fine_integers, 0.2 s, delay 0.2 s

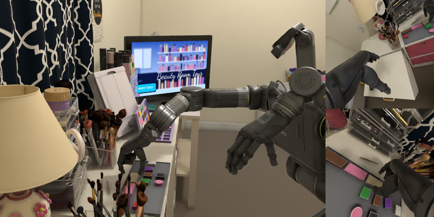R 682 -70 43, -1 0 -100, 94 -35 -1, 28, tips 15 17 124, 15 77 126, 7 43 74, -10 40 66, -21 39 59. L 444 308 228, 0 0 -100, -100 0 0, 96, tips 15 12 123, 21 -106 124, 4 -106 125, -13 -107 122, -28 -104 102. Camera 837 956 568, -24 -93 -28, -97 24 3
68164,-7011,4274,-25727,-17942,56,2817,1482,1699,12433,1491,7694,12571,652,4338,7415,-966,4027,6553,-2119,3906,5935,44368,30785,22752,22192,-22209,9,9600,1508,1199,12309,2108,-10569,12422,399,-10623,12529,-1253,-10686,12156,-2815,-10440,10220

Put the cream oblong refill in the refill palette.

68095,-7184,4157,-25719,-17940,53,2819,1488,1688,12434,1450,7703,12584,650,4339,7426,-969,4028,6529,-2097,3909,5940,44381,30761,22747,22192,-22206,7,9600,1508,1198,12309,2108,-10569,12422,399,-10623,12529,-1253,-10686,12156,-2815,-10440,10220
